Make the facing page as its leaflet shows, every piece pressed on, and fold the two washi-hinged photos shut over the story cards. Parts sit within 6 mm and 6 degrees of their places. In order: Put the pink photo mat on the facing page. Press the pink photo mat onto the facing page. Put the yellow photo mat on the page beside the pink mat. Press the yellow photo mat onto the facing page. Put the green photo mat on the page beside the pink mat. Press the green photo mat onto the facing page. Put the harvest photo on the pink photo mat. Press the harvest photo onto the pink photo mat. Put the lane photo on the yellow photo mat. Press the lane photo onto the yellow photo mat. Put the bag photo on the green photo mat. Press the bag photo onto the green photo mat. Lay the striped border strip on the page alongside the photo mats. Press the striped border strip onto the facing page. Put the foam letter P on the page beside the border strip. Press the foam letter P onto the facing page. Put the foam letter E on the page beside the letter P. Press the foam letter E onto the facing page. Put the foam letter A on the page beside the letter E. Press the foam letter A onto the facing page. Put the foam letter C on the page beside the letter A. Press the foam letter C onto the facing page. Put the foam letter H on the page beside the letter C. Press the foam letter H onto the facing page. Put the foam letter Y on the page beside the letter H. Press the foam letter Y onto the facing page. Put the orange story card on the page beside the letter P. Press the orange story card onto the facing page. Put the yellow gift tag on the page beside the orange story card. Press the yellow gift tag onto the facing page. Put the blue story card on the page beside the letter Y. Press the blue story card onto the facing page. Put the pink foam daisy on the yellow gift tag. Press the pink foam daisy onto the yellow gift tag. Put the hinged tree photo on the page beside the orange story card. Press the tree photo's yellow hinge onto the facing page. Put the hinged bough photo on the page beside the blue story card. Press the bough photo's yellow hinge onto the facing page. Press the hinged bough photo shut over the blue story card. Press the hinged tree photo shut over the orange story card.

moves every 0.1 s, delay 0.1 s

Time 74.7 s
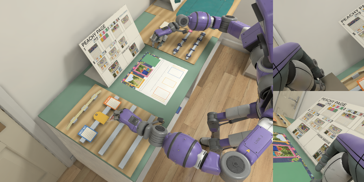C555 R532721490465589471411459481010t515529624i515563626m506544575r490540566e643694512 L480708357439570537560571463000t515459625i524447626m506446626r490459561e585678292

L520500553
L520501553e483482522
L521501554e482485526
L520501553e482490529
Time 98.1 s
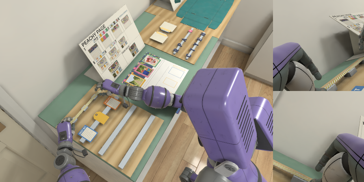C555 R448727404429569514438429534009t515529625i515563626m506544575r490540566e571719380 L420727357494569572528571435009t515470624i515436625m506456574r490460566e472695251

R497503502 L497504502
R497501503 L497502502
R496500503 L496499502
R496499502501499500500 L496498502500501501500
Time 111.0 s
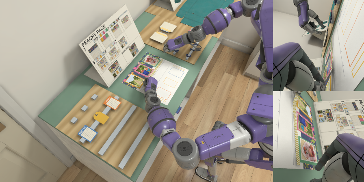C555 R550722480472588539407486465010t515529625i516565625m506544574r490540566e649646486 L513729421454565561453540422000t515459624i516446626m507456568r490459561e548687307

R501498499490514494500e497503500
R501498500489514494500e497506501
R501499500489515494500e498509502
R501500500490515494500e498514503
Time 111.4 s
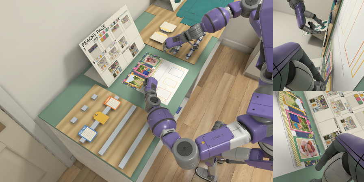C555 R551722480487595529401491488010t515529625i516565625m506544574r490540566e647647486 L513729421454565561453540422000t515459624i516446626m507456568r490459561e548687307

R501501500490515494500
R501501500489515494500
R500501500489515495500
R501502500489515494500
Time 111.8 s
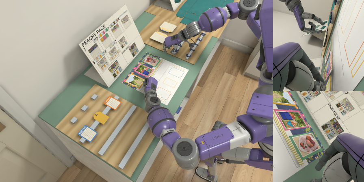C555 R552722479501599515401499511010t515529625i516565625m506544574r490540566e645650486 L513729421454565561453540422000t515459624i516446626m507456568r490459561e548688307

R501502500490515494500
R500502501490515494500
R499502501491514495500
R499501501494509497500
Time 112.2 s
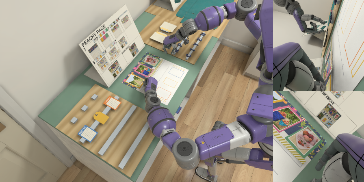C555 R552723479511599499406511531010t515529625i516565625m506544574r490540566e642651485 L513729421454565561453540422000t515459624i516446626m507456568r490459561e548688307

hold
hold
L502500499
L503500499
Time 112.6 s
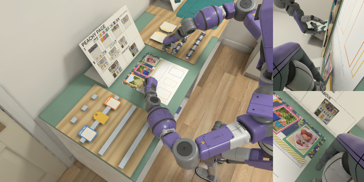C555 R552723479513599495408514536010t515529625i516565625m506544574r490540566e640651485 L513729421454565561453540422000t515459624i516446626m507456568r490459561e548688307

L504500499500501500500
L503500499
L502500499
hold
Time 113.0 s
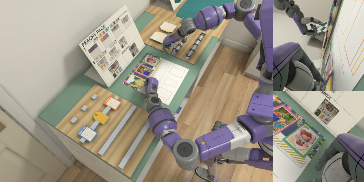C555 R552723479513599495408514536010t515529625i516565625m506544574r490540566e640651485 L515729420455565561452540422000t515459624i516446626m507456568r490459561e548687306

hold
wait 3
L500500499
hold
hold
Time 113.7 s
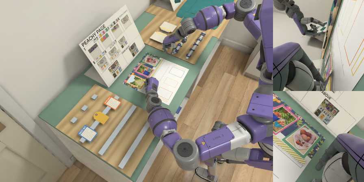C555 R552723479513599495408514536010t515529625i516565625m506544574r490540566e640651485 L515729420455565561452540422000t515459624i516446626m507456568r490459561e548687306

hold
L499501500500502500500
L499500499500504500500
L499500499500505500500
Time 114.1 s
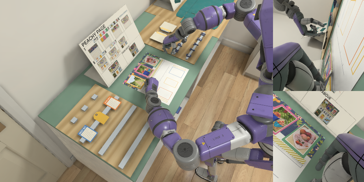C555 R552723479513599495408514536010t515529625i516565625m506544574r490540566e640651485 L515729420456565562451540423000t515459624i516446626m507456568r490459561e548688306

L499499500500504500500
hold
L500500501500501500500
hold
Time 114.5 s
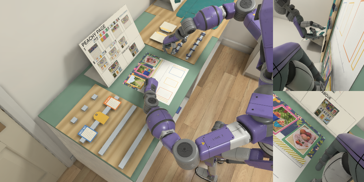C555 R552723479513599495408514536010t515529625i516565625m506544574r490540566e640651485 L515729420459565564447540425000t515459624i516446626m507456568r490459561e548688306

hold
R502499504 L502495503500495500500
R504498508500499500500 L505489506500490500500t501496499
R507497511 L507484509500492500500
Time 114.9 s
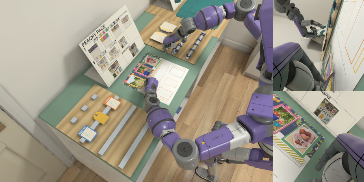C555 R553723480513599495408514536010t515529625i516565625m506544574r490540566e641651485 L515728421456565562451541423000t515459624i516446626m507456568r490459561e548688306

R508497513500499500500 L508481511
R508496514500499500500 L509478515
R508496514500498500500 L510474518
R507496513 L512472520500500500500
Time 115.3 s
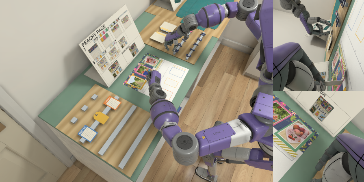C555 R556722485513599495407514534010t515529625i516565625m506544574r490540566e645652486 L518719426453565560454541421000t515458624i516446626m507456568r490459561e546678308

R505498510 L513471521
R503499505 L513471522
L513471523
L514470523
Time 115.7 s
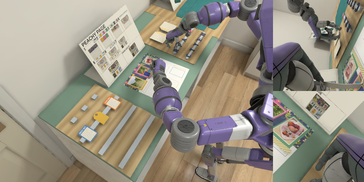C555 R558721489513599495407514533010t515529625i516565625m506544574r490540566e648653487 L524707435453565560455541421000t515458624i516446626m507456568r490459561e543664316

L514470524
L514471524
L515470525
L515471525
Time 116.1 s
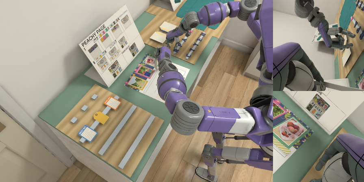C555 R558721488513599495407514533010t515529625i516565625m506544574r490540566e648653487 L529695445453565560455540421000t515458624i516446626m507456568r490459561e543650326

L515471525
L515471525
L514473524
L509484515
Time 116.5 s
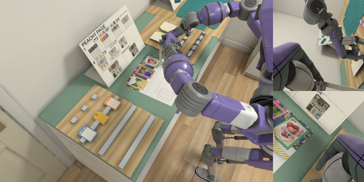C555 R558721488513599495407514533010t515529625i516565625m506544574r490540566e648653487 L536682456453565560455540421000t515458624i516446626m507456568r490459561e547638337

hold
hold
hold
R499501498e499497499 L500504494500498502500
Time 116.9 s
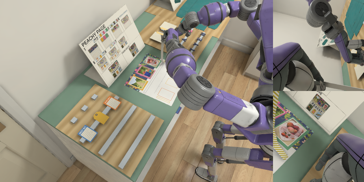C555 R558721488513599495407514533010t515529625i516565625m506544574r490540566e648653487 L537680459453565560455540421000t515458624i516446626m507456568r490459561e550634341

R498501495500499500500e496496498 L500509487500497504500
R497501492 L497515482500498504500
R496502491 L494520480500499503500
R495502490 L491523479
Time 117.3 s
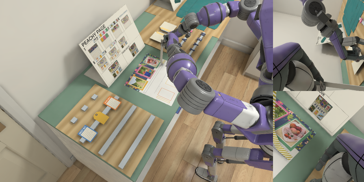C555 R557721486513599495406514532010t515529625i516565625m506544574r490540566e646652487 L536684453448563558455538419000t515458624i516446626m507456568r490459561e549635337

R496503490500499500500 L489526478500500501500e492519481
R496503490 L487528476e492523477
R496502490500499500500 L487529475e492529475
R496502490 L486529475e493533475
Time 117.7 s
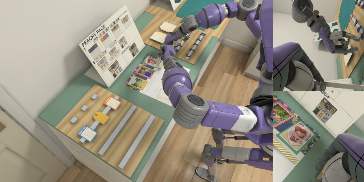C555 R555722482513599496406514532010t515529625i516565625m506544574r490540566e644651486 L532695443447562558455538419000t515458624i516446626m507456568r490459561e545643328

R496502490500499500500 L486529476
R496503492 L488526479
R498503494 L491521484
R499501497 L495511491
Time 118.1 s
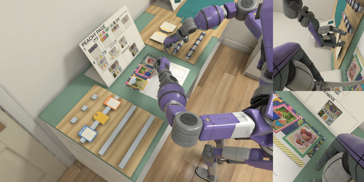C555 R554723478513599496406514531010t515529625i516565625m506544574r490540566e642651485 L527706435447562558455538419000t515458624i516446626m507456568r490459561e543657318

hold
R500500500
hold
L499502499
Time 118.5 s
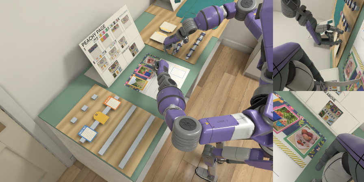C555 R553723478513599496406514531010t515529625i516565625m506544574r490540566e642651485 L526708432447562558455538419000t515458624i516446626m507456568r490459561e543660316

L495510492
L491519484
L489524480
L489524481
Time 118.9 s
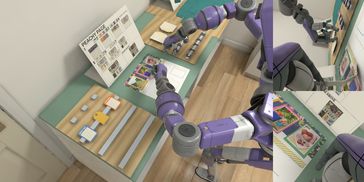C555 R553723478513599496406514531010t515529625i516565625m506544574r490540566e642651485 L523714428447562558455538419000t515458624i516446626m507456568r490459561e544665312

L490524482
L491522484
L492520486
L493518489
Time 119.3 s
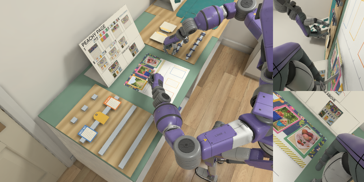C555 R553723478513599496406514531010t515529625i516565625m506544574r490540566e642651485 L519723421448562558455538419000t515458624i516446626m507456568r490459561e547678305

L496515492499500501500
L498511495498500501500
L499505498
hold
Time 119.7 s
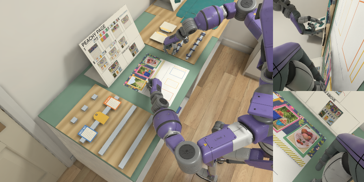C555 R553723478513599496406514531010t515529625i516565625m506544574r490540566e642651485 L518729418447562557454536419000t515458624i516446626m507456568r490459561e549685302

hold
hold
R493503498
R485506497
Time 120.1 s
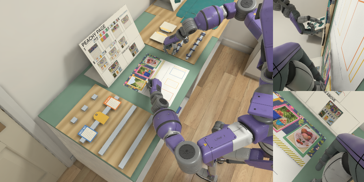C555 R553723478513599496406514531010t515529625i516565625m506544574r490540566e642651485 L518729418447562557454536419000t515458624i516446626m507456568r490459561e549685302

R477510495500501500500
R474513495
R478514495500501500500
R485514497
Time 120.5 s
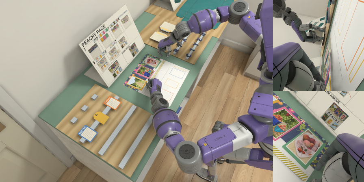C555 R544728475514599495406514531010t515529625i516565625m506544574r490540566e633654482 L518729418447563557454536419000t515458624i516446626m507456568r490459561e549684302

R492512498 L500500500
R498511500
R500507500
hold
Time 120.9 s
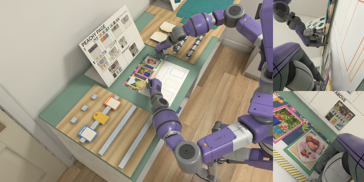C555 R541733475513599495406514532010t515529625i516564625m506544574r490540566e628658479 L518729418447562557454536419000t515458624i516446626m507456568r490459561e549685302

L499500499
Ri499501501 L497500499500501500500
L496500498500502500500
L496500498
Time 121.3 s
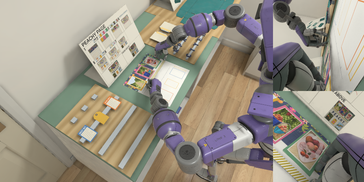C555 R541733475513599495406513532009t515529625i515563625m506544574r490540566e628658479 L517729417448562558454536419000t516458624i516446626m507456568r490459561e549685302

hold
L499500500
Ri499502501
hold
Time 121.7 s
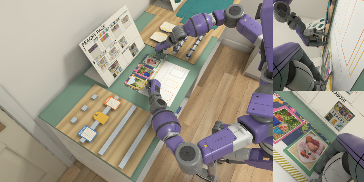C555 R541732475513599495406513532009t515529625i515563625m506544574r490540566e628658479 L516729417448562558453536419000t516458624i516446626m507456568r490459561e550686302

Ri499503501
R502499500i499503500
R505494498
R515493488i499502500e510487503
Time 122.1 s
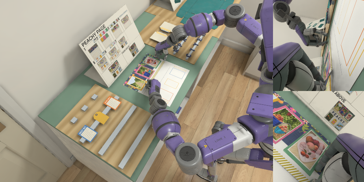C555 R541732475513599495406514532010t515529625i515565626m506544574r490540566e629658480 L516729417448562558453536419000t516458624i516446626m507456568r490459561e550687302

R524497478i500500499
R519504483i500499500
R507507494i500499500
R501508499
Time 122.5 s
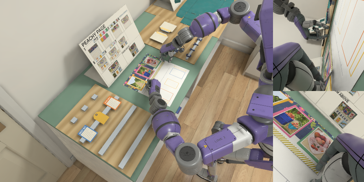C555 R548732468513599496406513532010t515529625i515565626m506544574r490540566e633654482 L516729417448562558453536420000t515458624i516446626m507456568r490459561e550686302

R499502500
R500498500
R499494498i500501500
R493494488
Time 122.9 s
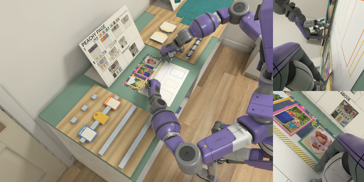C555 R548732468513599495406514532010t515529625i515564626m506544574r490540566e633654482 L516729417448562558453536419000t515458624i516446626m507456568r490459561e550686302

R488498478
R490505483
R495508493
R500507500
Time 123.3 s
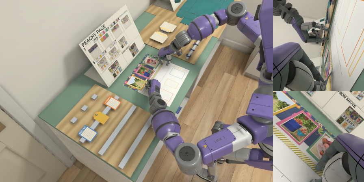C555 R545732462513599496406514532010t515529625i515564625m506544574r490540566e629654479 L516729417448562558453536419000t515458624i516446626m507456568r490459561e550686302

R501502500
R501498500
R499494498e498492497
R491494484
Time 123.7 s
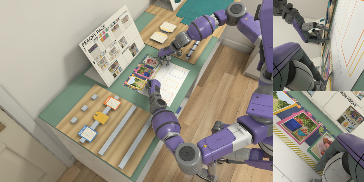C555 R545732462513599495406514532010t515529625i515564625m506544574r490540566e629655479 L516729417448562558453536419000t515458624i516446626m507456568r490459561e550686302

R484498471
R487505476
R495508491
hold
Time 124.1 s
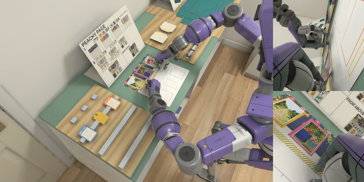C555 R540731454513599496406514532010t515529625i515564625m506544574r490540566e623654475 L516729417448563558453536419000t515458624i516446626m507456568r490459561e550686302

hold
R501498500
R499494498
R491494484
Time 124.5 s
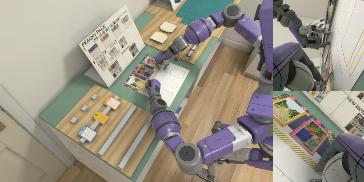C555 R540732453513599495406514532010t515529625i515564625m506544574r490540566e622654475 L516729417448562558453536419000t515458624i516446626m507456568r490459561e550686302

R484498472
R487505476e481501484
R495508491
R499506499
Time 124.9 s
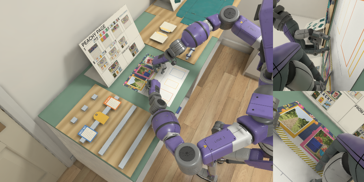C555 R535731445513599496406514532010t515529625i515564625m506544574r490540566e617654470 L516729417448563558453536419000t515458624i516446626m507456568r490459561e550686302

Lt500497499i500503499
Lt500499500i500501500
Lt500501500i500499500
Li500499500
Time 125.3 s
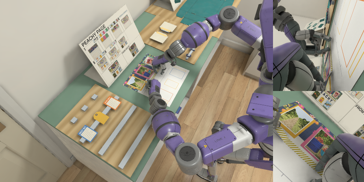C555 R535732445513599495406514532009t515529625i515563625m506544574r490540566e616654469 L516729417448563558453536419000t515459624i516446626m507456568r490459561e550686302

Lt501502500i500498500
Ri499502501 Lt501503500i500497500
Ri499503501 Lt500507500i499494500m500500501r500500501
Lt500509500m500501503r500501503
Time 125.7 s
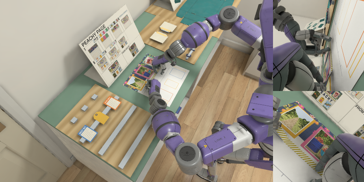C555 R535732445513599495406513532009t515529625i515563625m506544574r490540566e616654469 L516729417448562558453536419000t515462624i516443626m507456568r490459561e550686302

Lt500508500m500501504r500501504
Lt500506500
Ri499504501 Lt499504500m500500502r500500502
L498500497499500501500m500500502
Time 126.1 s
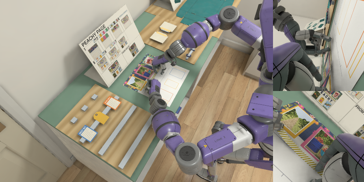C555 R535732445513599495406513532009t515529625i515563625m506544574r490540566e616654469 L516729417448562558453536419006t516469624i515439626m507457572r490460565e550687302

L496500494498500501500r500500501
Ri499504501 L494499490498500501500t498502501
L492498487497500502500
L492497486496500502500t499498500
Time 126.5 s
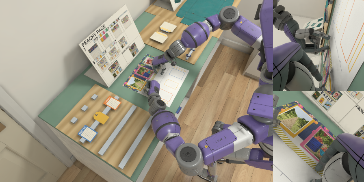C555 R535732445513599495406513532010t515529625i515564626m506544574r490540566e616654469 L515729414447563557452533419008t515471624i515439626m507457574r490460566e550685301

Ri499504500 L491496485496500502500t500497500
L490494483496500502500
Ri499505500 L490492484495500502500
L493493490
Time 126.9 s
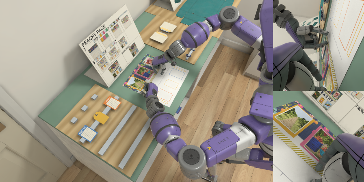C555 R535732445513599495406513532010t515529625i515564625m506544574r490540566e616654469 L511727407445564553451527417005t515468625i515439626m507457574r490460566e551680297

L498498497
Ri499504501
hold
L499499500501499500500t501502500i500498500
R499498500 L497493498504495497500i500497500
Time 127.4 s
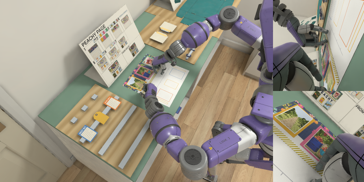C555 R535732445513599495406513532010t515529625i515564625m506544574r490540566e616654469 L510726405445565552451525416005t515468625i515439626m507457574r490460566e551678296

R496494496 L495487494507490494500t500502500m500500501
R488494482 L489484489509486492500
R483498470i500498500 L485484484510486491500
R488505477i501497500 L481486480510486491500
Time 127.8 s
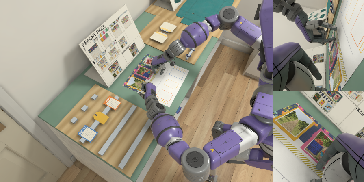C555 R533731442513599495406514532012t515529625i515568626m506544574r490540566e614654467 L507721403443565550464535414008t515470625i515436626m507457574r490460566e552676293

R495509491 L480488480509486492500
Ri500498500 L480489481509486492500
L480491480509486492500
R501499500 L478493478509486492500
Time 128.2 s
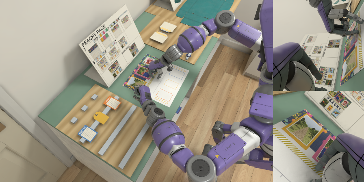C555 R529732436513599496406513532010t515529625i515564626m507544574r490540566e610656463 L499716394441565547487550415009t515470625i515436626m507457575r490460566e556678287

R500495498 L478493479510486492500
R492495484e490496487 L479493479510486492500
R484498471e482500476 L479494479509486492500
R487504477 L478495478509486492500e503496495
